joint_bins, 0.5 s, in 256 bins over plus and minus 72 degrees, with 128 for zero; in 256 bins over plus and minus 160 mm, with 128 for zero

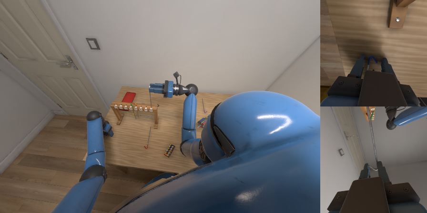R joints 36 14 122 88 -88 136, 522 -261 1138, 63 78 0, -78 63 0, 26. L joints -14 32 69 0 -101 -34, 608 88 792, 0 0 -100, -73 -68 0, 50. Torso joints 616. Base. Head -33 50. Camera 95 -42 1538, 54 -35 -77, -54 -84 0

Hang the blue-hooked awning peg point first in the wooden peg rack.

128 121 123 129 128 116 0 128 128 128 128 128 128 27 128 128 128 128 128 128
